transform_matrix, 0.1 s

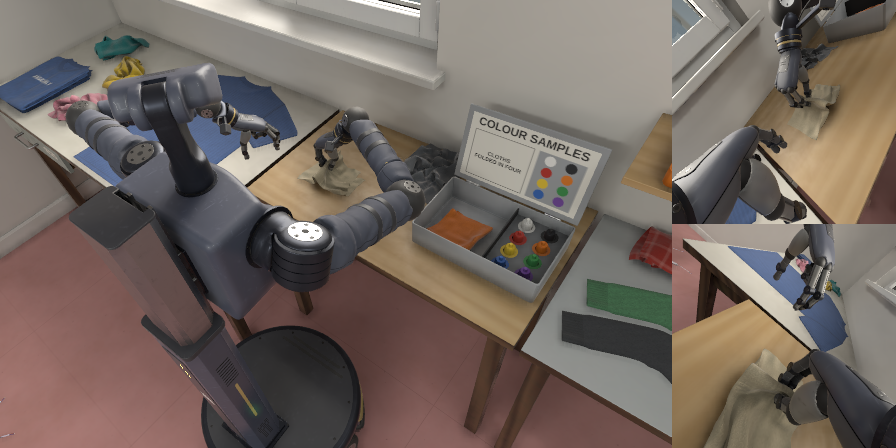R 526 118 48, -2 1 -100, -4 100 1, 0, tips 16 41 123, 23 56 125, 6 57 124, -11 43 56, -22 42 51. L 424 290 114, 0 0 -100, -88 48 0, 80, tips 15 1 124, 24 -94 126, 7 -94 126, -10 -40 66, -22 -39 60. Base. Camera -259 -649 1006, 47 47 -75, 61 -79 -11
right matrix: -0.999 -0.041 -0.017 0.526 -0.041 0.999 0.005 0.118 0.016 0.006 -1.000 0.048; gripper: 0.000; thumb: 0.016 0.041 0.123; index: 0.023 0.056 0.125; middle: 0.006 0.057 0.124; ring: -0.011 0.043 0.056; little: -0.022 0.042 0.051
left matrix: -0.482 -0.876 0.001 0.424 -0.876 0.482 -0.005 0.290 0.004 -0.003 -1.000 0.114; gripper: 0.080; thumb: 0.015 0.001 0.124; index: 0.024 -0.094 0.126; middle: 0.007 -0.094 0.126; ring: -0.010 -0.040 0.066; little: -0.022 -0.039 0.060
base: 0.000 0.000 0.000

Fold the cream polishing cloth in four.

right matrix: -0.999 -0.040 -0.020 0.526 -0.041 0.999 0.006 0.118 0.020 0.007 -1.000 0.052; thumb: 0.018 0.057 0.116; index: 0.022 0.049 0.122; middle: 0.006 0.050 0.121; little: -0.021 0.042 0.051
left matrix: -0.482 -0.876 0.001 0.424 -0.876 0.482 -0.005 0.290 0.004 -0.003 -1.000 0.113; thumb: 0.015 0.000 0.124; index: 0.024 -0.093 0.126; ring: -0.010 -0.041 0.066; little: -0.021 -0.039 0.060
base: 0.000 0.000 -0.001
